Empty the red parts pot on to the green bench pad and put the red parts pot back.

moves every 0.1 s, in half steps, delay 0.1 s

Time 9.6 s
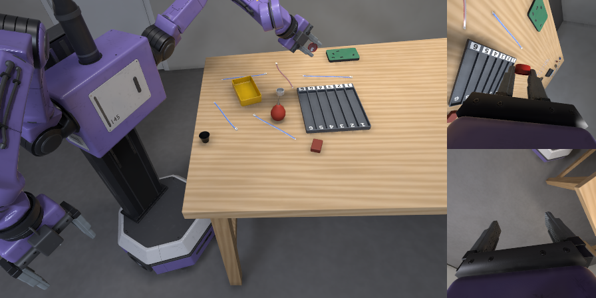C548 R413623305500600500553500585094e392559386 L560636482568570523565428525029e475594538

L589514606541542522500
L589518603541544522500
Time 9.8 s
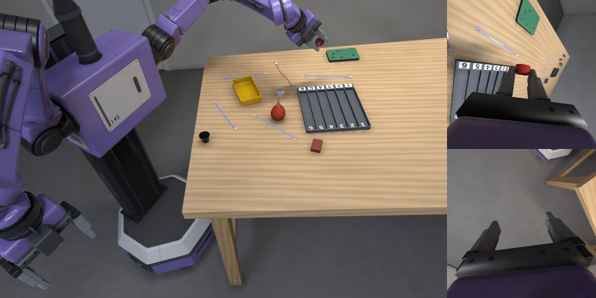C548 R413623305500600500553500585094e392559386 L567637491566571524571431510029e475598541

L590524601543546523500
L589528598543548523500
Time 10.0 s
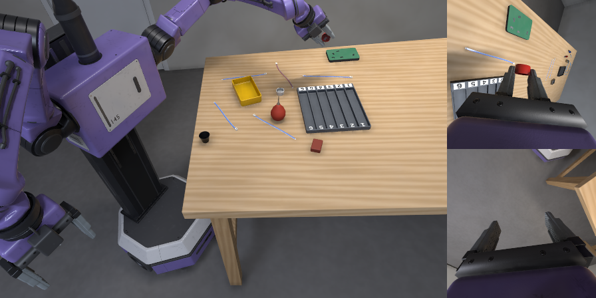C548 R413623305500600500553500585094e392559386 L573638497564572524575434498029e476600541

L586534596544550524500
L583540594544552524500
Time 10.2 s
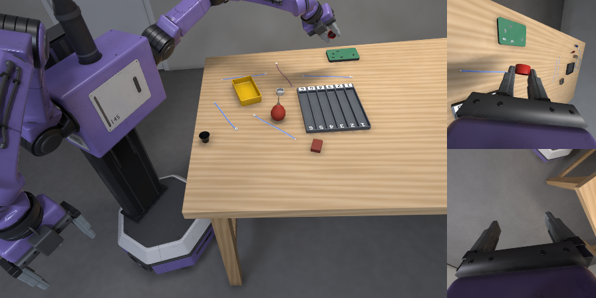C548 R413623305500600500553500585094e392559386 L582641507562574525579443477029e477601540

L581548590547554524500
L578556583547558524500
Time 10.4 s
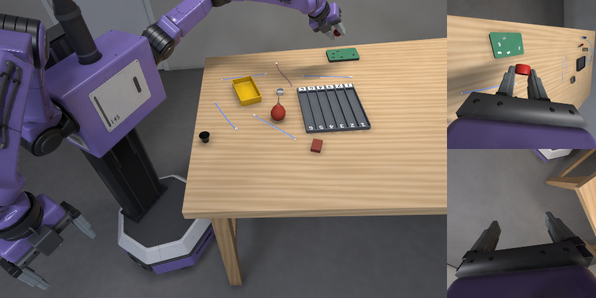C548 R413623305500600500553500585094e392559386 L588644515560576526578452460029e479601537

L572566574549562525500
L560576560549562525500
